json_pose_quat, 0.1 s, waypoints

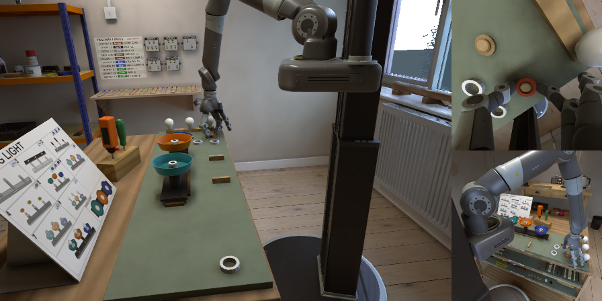R 498 -266 42, 0 0 -100, -44 -90 0, 39, tips 0 -33 175, 30 105 171, 0 29 177, -30 104 172. Base. Camera 124 1091 476, 21 -91 -35, -98 -21 -3
{"arm": {"position": [0.498, -0.266, 0.042], "rotation": [0.002, -0.975, 0.224, -0.001], "gripper": 0.039, "thumb": [0.000, -0.033, 0.175], "index": [0.030, 0.105, 0.171], "middle": [0.000, 0.029, 0.177], "ring": [-0.030, 0.104, 0.172]}, "base": [0.000, 0.000, 0.000]}

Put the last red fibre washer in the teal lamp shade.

{"arm": {"position": [0.497, -0.253, 0.092], "rotation": [0.000, -0.975, 0.222, -0.002], "gripper": 0.024, "thumb": [0.000, -0.023, 0.173], "index": [0.030, 0.100, 0.174], "middle": [0.000, 0.015, 0.173], "ring": [-0.030, 0.097, 0.175]}, "base": [0.001, 0.000, 0.000]}
